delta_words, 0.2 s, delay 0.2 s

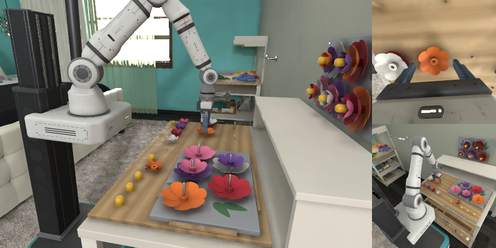R 95 334 980, -1 100 0, -19 0 -98, 94. Base. Camera 1148, 0 32 95, 100 -1 0

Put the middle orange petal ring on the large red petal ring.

R down 18 tipaway 0
